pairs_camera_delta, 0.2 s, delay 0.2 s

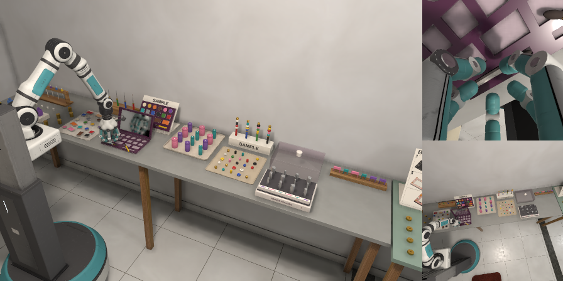R -618 -9 2118, -4 84 55, -40 49 -78, 36, tips 0 -26 146, 25 -8 146, 15 21 146, -15 21 146, -25 -8 146. Base. Camera 1219, 4 -84 -55

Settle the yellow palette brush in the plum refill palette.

position x=+1 y=-32 z=-21 grip=+1 thumb thumb_x=+0 thumb_y=+0 thumb_z=+0 index index_x=+1 index_y=+1 index_z=+0 middle middle_x=+0 middle_y=+0 middle_z=+0 ring ring_x=+0 ring_y=+0 ring_z=+0 little little_x=+0 little_y=+1 little_z=+0 | base forward=+0 left=+0 turn_left=+0.0
